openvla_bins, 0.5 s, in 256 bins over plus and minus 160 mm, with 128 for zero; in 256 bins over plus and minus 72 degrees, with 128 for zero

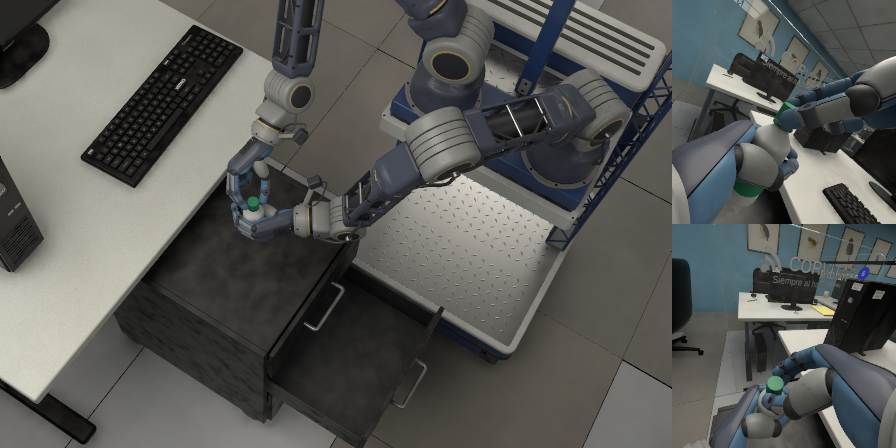R -156 -44 1501, 13 91 40, -94 24 -23, 21, tips 13 21 104, 20 56 105, 6 54 106, -9 34 55. L -192 -33 1561, -81 -47 34, 58 -69 43, 0, tips 13 -36 101, 19 -43 102, 3 -38 101, -10 -39 99. Camera 2233, 8 -47 -88

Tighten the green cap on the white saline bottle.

128 128 128 128 128 128 0 130 147 121 126 119 125 127 118 123 128 128 126 128 128 128 128 128 128 0 128 128 128 128 128 128 128 128 128 128 128 128
